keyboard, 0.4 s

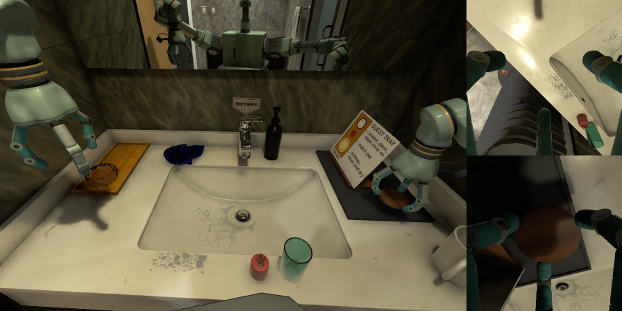R 464 439 408, 1 100 0, -81 1 -58, 65, tips 0 -37 147, 38 21 147, -36 21 146. L -327 250 335, 0 100 0, 16 0 99, 88, tips 0 52 147, 45 -26 147, -45 -26 147. Base. Head -10 36. Camera 503, 0 59 81, 100 0 0

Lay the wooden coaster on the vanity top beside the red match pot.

R> a90 r11 s16 q4 x15 index -1 1 0 middle -1 0 1
